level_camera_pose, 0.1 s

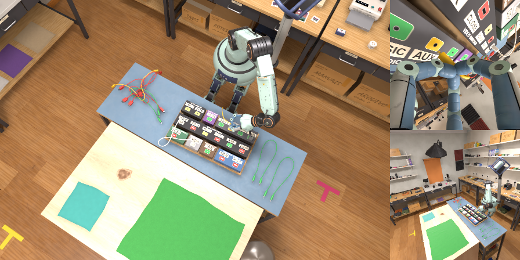R 231 1527 663, -70 70 17, -69 -72 10, 0, tips 0 -7 131, 8 3 135, -8 2 135. Base. Camera 1626, 2 92 38, 100 -2 0
R558882416430570517431428510000t500500500i500500500m500500500 B500500500

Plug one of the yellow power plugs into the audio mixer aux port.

R558882416430570517431428510026t500519483i470485464m531485463
